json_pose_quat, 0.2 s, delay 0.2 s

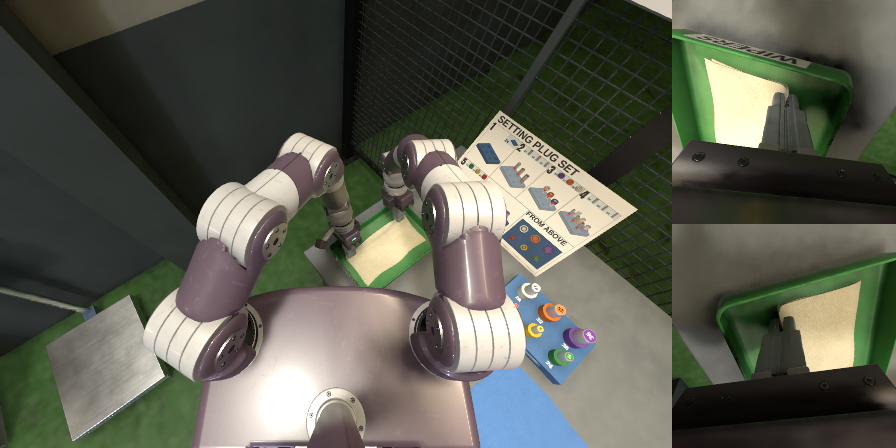R 472 -209 28, -26 -21 -94, -75 -57 33, 2. L 347 -46 27, -27 -20 -94, 76 56 -33, 3. Base. Head 0 63. Camera 7 -1 896, 45 0 -89, 0 -100 0
{"right": {"position": [0.472, -0.209, 0.028], "rotation": [0.153, 0.883, -0.439, -0.071], "gripper": 0.002}, "left": {"position": [0.347, -0.046, 0.027], "rotation": [0.074, -0.446, -0.879, 0.153], "gripper": 0.003}, "base": [0.000, 0.000, 0.000], "head": [0.000, 1.101]}

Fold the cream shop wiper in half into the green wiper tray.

{"right": {"gripper": 0.030}, "left": {"gripper": 0.030}}
